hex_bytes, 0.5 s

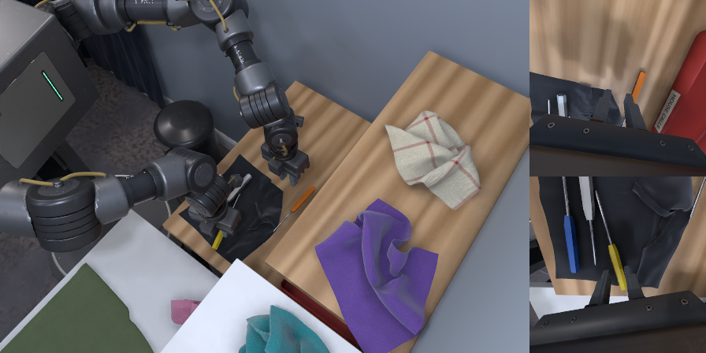R -139 1009 387, 0 100 0, 92 0 -39, 25. L 34 981 513, 11 99 -8, 76 -14 -63, 24. Base. Camera 1842, -2 88 47, 100 3 0

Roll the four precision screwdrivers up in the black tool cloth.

8058068BD800800800C67800800800800800800C83800800800
